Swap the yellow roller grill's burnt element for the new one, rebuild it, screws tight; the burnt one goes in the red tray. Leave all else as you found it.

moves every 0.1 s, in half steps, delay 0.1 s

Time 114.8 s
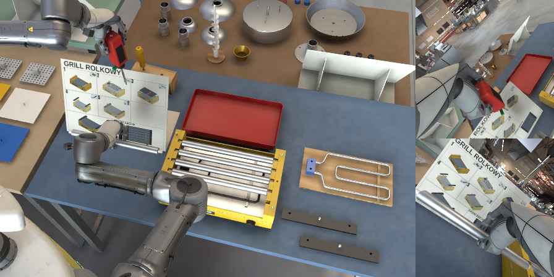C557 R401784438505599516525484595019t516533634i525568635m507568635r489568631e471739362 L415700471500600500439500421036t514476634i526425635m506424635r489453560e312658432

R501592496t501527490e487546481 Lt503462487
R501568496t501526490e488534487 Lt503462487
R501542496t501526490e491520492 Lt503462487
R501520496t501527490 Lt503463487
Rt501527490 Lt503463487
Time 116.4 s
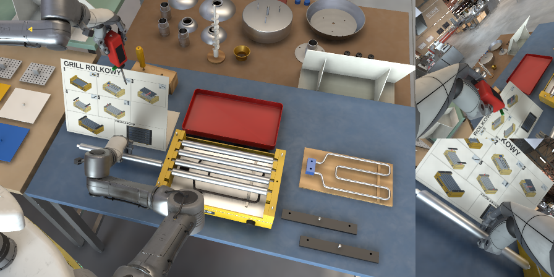C557 R401805438504599515525484596019t516533634i525568635m507568635r489568631e468750357 L415700471500600500439500421036t514476634i526425635m506424635r489453560e312658433

R498528496t501527490 Lt503463487
R500526497t501527490 Lt503463487
R500518497t501522492i498488496m500494497 Lt503462487
R501510496t500508498i499495499m500498499r500499500 Lt503462487
Rt500499500i500501500m500501500r500501500 Lt503462487
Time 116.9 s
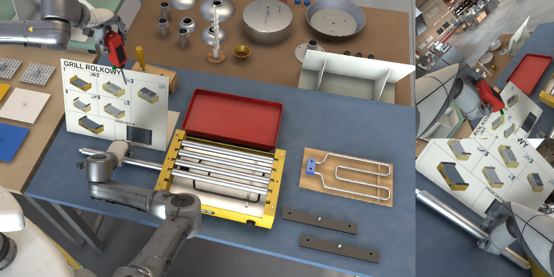C557 R401812438505599515524484596019t516533634i525568635m507568635r489568631e466754356 L415700471500600500439500421036t514476634i526425635m506424635r489453560e312658433

Lt503463487
Rt500499500i500501500m500501500r500501500 Lt503463487
Rt500499500m500501500r500501500 Lt503463487
R500500497t500497500i500502500m500503500r500503500 Lt503462487
Rt499494500i500506500m500505500r500506500 Lt503462487
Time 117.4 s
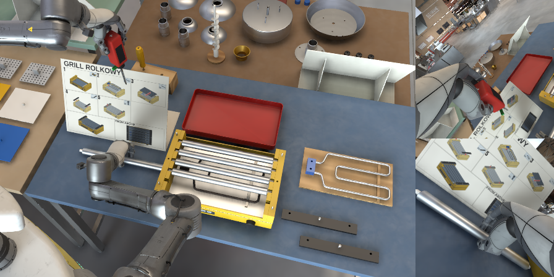C557 R401812438505599515524484596023t515531634i525570636m507571635r489570631e466754356 L415700471500600500439500421036t514476634i526425635m506424635r489453560e312658433

Rt499493500m500504500 Lt503462487
R500496497t499493501i500503500 Lt503463487
R500490497t499494501e499490507 Lt503463487
R501484498t499496501 Lt503463487
R501480498t500501500 Lt503462487
